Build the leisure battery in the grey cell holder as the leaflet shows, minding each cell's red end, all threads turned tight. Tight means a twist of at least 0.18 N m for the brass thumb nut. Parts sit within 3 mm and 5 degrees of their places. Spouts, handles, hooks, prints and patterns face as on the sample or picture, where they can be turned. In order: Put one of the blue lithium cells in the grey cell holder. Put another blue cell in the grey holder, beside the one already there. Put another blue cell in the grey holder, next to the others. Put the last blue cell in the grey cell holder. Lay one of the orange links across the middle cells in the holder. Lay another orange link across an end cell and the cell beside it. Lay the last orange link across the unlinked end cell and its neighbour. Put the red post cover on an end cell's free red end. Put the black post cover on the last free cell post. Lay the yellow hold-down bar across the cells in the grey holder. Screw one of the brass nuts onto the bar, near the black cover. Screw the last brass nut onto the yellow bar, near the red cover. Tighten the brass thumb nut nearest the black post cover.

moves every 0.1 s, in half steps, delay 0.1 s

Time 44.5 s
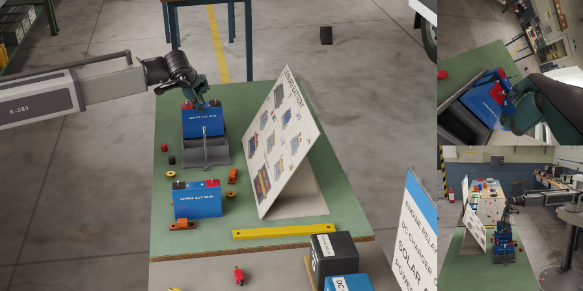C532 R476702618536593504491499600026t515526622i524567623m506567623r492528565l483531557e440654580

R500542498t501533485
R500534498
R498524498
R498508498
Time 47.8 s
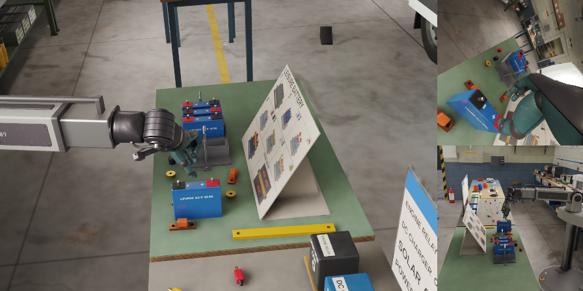C532 R473700533539592503494500600046t515517622i524579623m506578623r491531578l482532570e434653509

hold
hold
hold
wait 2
R503502505
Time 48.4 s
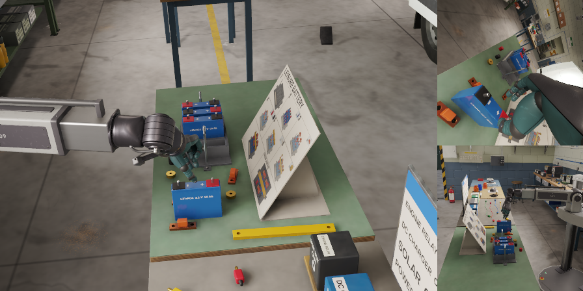C532 R473701532539592503494500600046t515517622i524579623m506578623r491531578l482532570e434653509

hold
hold
hold
R498518500
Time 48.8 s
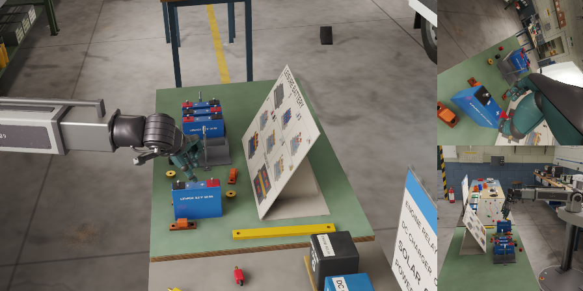C532 R473701533539592502494500600046t515517622i524579623m506578623r491531578l482532570e434653509

R496534499i500499500m500498500
R496544499t500504500i500495500m500495500
R498542500
R500538500i500495500m500495500
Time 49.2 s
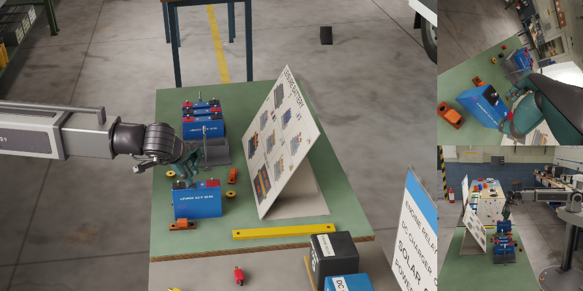C532 R472708533539592503494500600041t515519622i524576623m506575623r491531578l482532570e434658509

R502528502t500503500i500496500m500495500
R502516502t500503500i500496500m500495500
Rt500503500i500497500m500495500
Rt500504500i500497500m500495500
